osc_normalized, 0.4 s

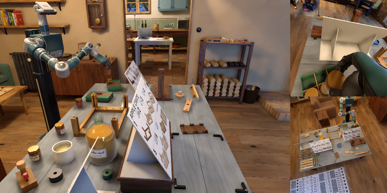R 514 179 211, 4 35 -94, 99 -13 0, 42, tips 14 17 124, 24 74 125, 6 75 126, -10 43 56, -22 42 51. Base. Camera 1496 -1245 656, -36 84 -40, 92 39 -1

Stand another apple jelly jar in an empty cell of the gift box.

[0.103, 0.447, -0.245, 0.000, 0.000, 0.000, 0.43, 0.000, 0.000, 0.000, 0.000, 0.000, 0.000, 0.000, 0.000, 0.000, 0.000, 0.000, 0.000, 0.000, 0.000, 0.000, 0.000, 0.000, 0.000]
